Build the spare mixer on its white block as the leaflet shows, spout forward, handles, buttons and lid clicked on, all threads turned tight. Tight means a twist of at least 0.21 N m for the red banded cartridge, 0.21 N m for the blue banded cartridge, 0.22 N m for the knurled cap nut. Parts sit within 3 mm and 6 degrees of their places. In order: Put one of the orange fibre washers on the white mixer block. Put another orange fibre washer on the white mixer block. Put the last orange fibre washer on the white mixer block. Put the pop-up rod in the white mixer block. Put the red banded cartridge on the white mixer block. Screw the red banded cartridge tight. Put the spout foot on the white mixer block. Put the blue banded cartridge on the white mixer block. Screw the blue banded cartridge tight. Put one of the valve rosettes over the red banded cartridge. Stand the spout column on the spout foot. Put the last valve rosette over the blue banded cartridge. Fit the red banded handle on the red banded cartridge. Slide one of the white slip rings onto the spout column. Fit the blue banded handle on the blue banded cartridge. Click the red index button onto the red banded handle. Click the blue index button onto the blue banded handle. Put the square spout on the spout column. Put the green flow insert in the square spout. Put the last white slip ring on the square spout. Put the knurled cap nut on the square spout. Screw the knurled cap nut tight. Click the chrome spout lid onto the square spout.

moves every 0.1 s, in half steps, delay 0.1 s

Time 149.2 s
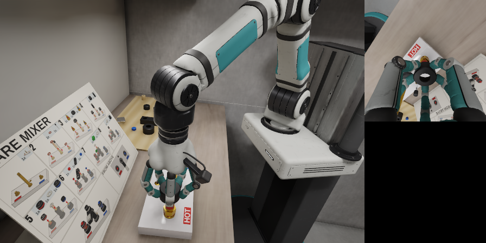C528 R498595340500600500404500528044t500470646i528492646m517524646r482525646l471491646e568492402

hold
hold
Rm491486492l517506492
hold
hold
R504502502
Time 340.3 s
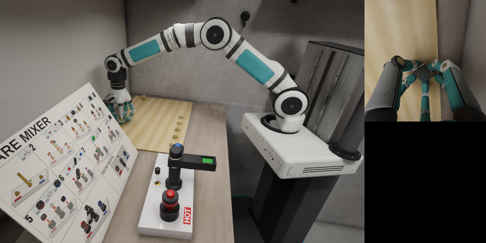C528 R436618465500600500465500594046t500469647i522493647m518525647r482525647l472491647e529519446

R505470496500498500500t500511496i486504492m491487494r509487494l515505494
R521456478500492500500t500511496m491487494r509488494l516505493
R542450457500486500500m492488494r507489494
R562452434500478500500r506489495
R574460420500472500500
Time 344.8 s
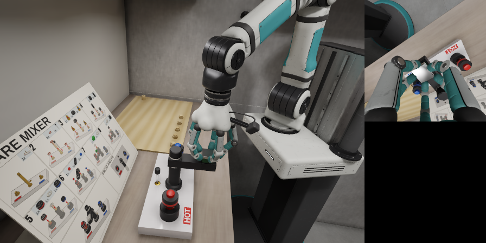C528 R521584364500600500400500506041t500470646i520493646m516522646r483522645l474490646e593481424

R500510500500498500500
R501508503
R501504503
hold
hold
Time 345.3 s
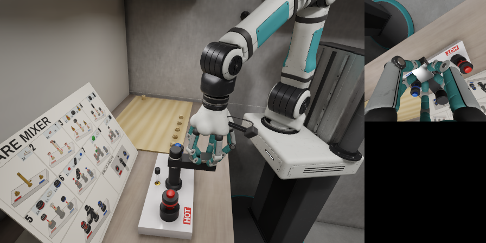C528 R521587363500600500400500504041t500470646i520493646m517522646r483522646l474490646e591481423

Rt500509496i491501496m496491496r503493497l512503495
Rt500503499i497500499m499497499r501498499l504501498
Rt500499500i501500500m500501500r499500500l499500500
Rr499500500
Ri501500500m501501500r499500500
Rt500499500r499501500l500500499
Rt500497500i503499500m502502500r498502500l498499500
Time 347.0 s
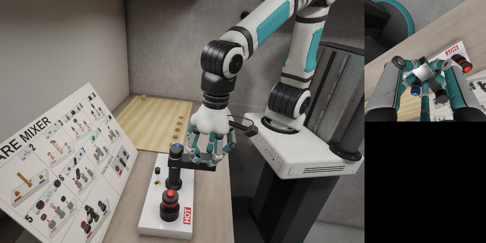C528 R521586363500600500400500504045t500469647i524492647m518524647r482525647l471491646e592481423

Ri495502500m499500500r500499500l504502501
Rt500500499i497501499l499500500
Rt500509497i491503495m494492496r506492496l508503496
Rt500515494i483505490m488483491r512484491l517506491
R501502503t500519492i477507486m485478487r516479487l524508487
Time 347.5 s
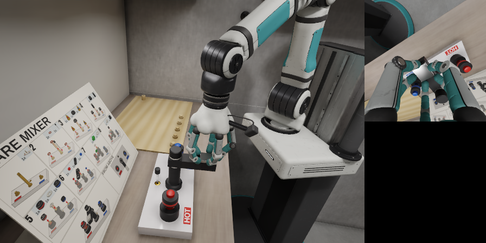C528 R521586363500600500400500504041t500471647i520494646m516523647r484522646l473491646e592481423

R501506503t500516493i482505489m488482489r510484491l520506490
R501512503t500511495m490487492r508486492l517505491
R503514504i483504489m489486491r508485491l518506490
R503514504t500512494i482504489m489485490r509484490l519506490
Rt500513493i481505488m488484489r509483489l521506489
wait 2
R503510504
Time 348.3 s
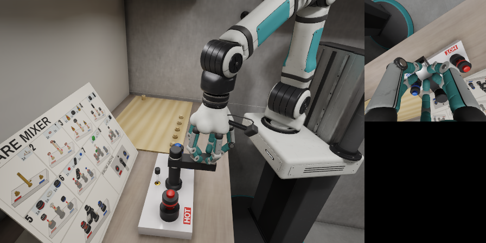C528 R520586363500600500400500503031t500476645i517496645m514519645r489520645l475492645e591481423

R503504504
R503498504
R503494504
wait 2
Rt500511495i483504490m489486491r508485491l518506491
Rt500502498i496499496m496496496r501494497l508502496
Rt500492501i512494501m504507501r493505501l495498500
Rt500488502i517493502m507511502r490510502l490496501
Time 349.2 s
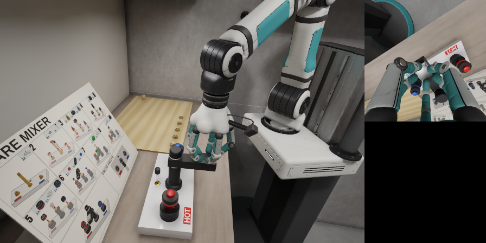C528 R520585363500600500400500504031t500475645i518496645m514519645r489520645l475492645e592481423

Rt500488502i518493502m508512502r489511502l488496501
Rt500494501i510497501m505507501r494507501l493498501
Rm502502500r498502500
hold
Ri500500501
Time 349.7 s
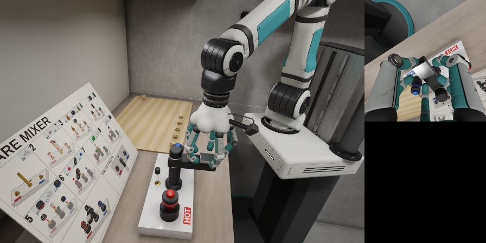C528 R521585363500600500400500504058t500463647i535489647m522530646r478530646l465489646e592481423

hold
Ri499500500
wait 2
R502482501
R504464502
R518442505
R536428506
R555432508
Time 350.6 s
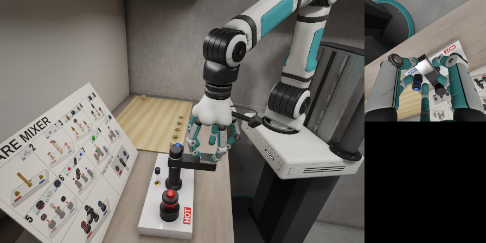C528 R522578363500600500400500504058t500463647i534489647m522530646r478530646l465489646e595481426

R566450509
R560468508
R545482506
R525492505
R512498502
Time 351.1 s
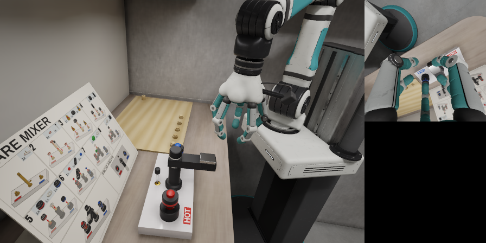C528 R536566365499600500400499503058t500463647i534489647m522530646r478530646l465489646e606481436

R505498503
hold
hold
hold
hold
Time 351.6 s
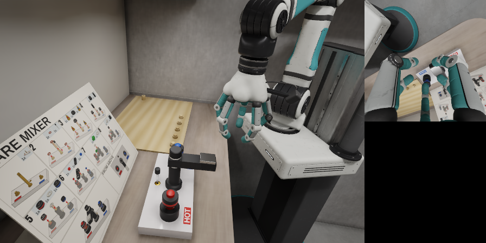C528 R538566365500600500400500504058t500463647i534489647m522530646r478530646l465489646e607481437

hold
hold
hold
hold
hold
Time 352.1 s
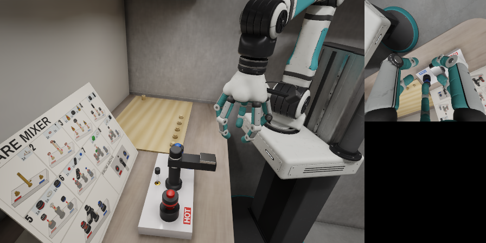C528 R538566365500600500400500504058t500463647i534489647m522530646r478530646l465489646e607481437

done
